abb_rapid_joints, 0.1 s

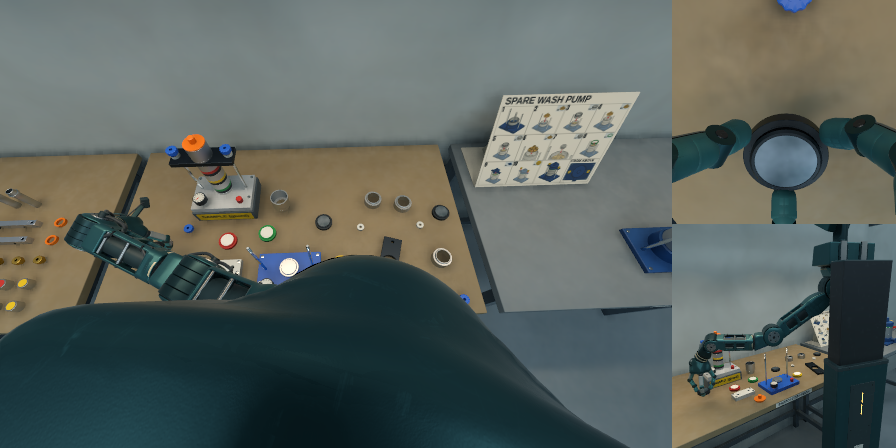R joints -83 49 46 -18 -58 -152, 188 599 81, 0 0 -100, -51 -86 0, 54, tips 0 -33 152, 31 18 152, -31 18 152. Torso joints 691. Base. Camera 90 18 765, 43 13 -89, 29 -96 0
MoveAbsJ [-82.5,48.7,45.7,-17.6,-58.1,-152.2], vmax, fine, tool0;
g_MoveTo 53.5;
Set_thumb [0.0,-33.4,152.4];
Set_index [30.7,17.7,151.9];
Set_middle [-31.5,18.2,152.2];
Set_torso [691.2];
Set_base [0.0,0.0,0.0];

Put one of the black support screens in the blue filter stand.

MoveAbsJ [-82.5,48.8,44.5,-17.8,-56.9,-151.8], vmax, fine, tool0;
g_MoveTo 38.8;
Set_thumb [0.0,-28.7,151.0];
Set_index [25.4,14.7,150.4];
Set_middle [-26.0,15.5,150.4];
Set_torso [717.2];
